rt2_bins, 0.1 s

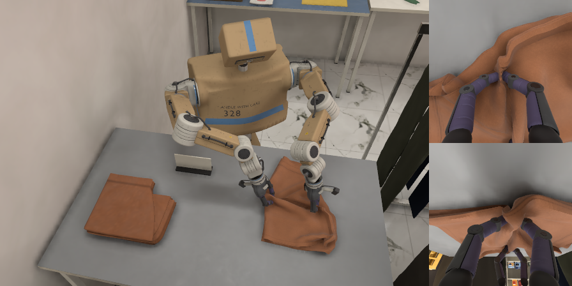R 471 -2 22, 21 33 -92, -84 54 0, 4, tips 0 6 143, 0 27 145. L 531 165 22, 13 19 -97, 82 -58 0, 0, tips 0 9 144, 0 -8 142. Base. Camera 1128 -330 1177, -66 12 -74, 22 97 -4

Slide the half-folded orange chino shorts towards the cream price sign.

0 127 127 128 127 128 128 255 128 128 128 128 128 128 127 127 128 128 128 128 255 128 128 128 128 128 128 128 128 128
